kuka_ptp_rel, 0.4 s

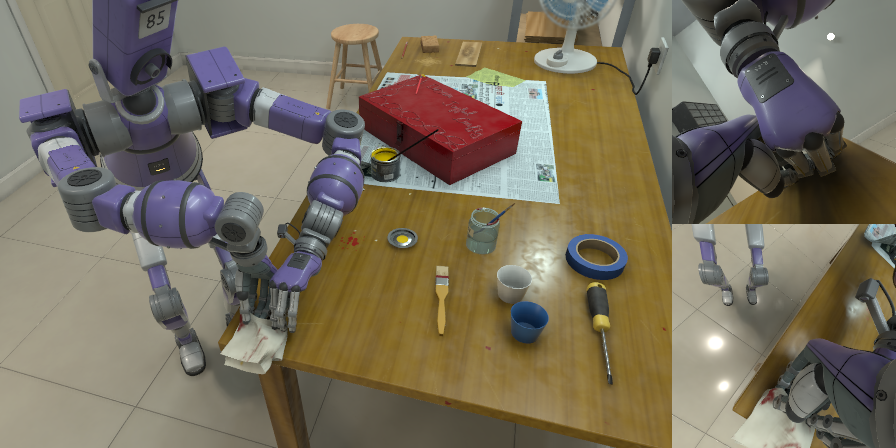R joints 132 -3 -94 51 96 -87 -82, 623 43 23, 43 -39 -82, -57 58 -57, 0, tips 15 33 123, 21 49 124, 4 47 125, -12 44 120. L joints 108 50 -80 92 101 -11 -24, 673 83 28, 40 -46 -80, -56 57 -60, 0, tips 21 -33 123, 21 -48 125, 5 -45 125, -13 -47 122. Torso joints 213. Camera 1293 -64 767, -71 32 -63, 45 89 -6

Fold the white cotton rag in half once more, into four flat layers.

R: PTP_REL {A1 -2.45, A2 -0.62, A3 4.54, A4 1.48, A5 5.68, A6 -0.07, A7 2.26}
L: PTP_REL {A1 8.84, A2 7.08, A3 -8.01, A4 7.18, A5 -7.34, A6 -8.57, A7 12.81}
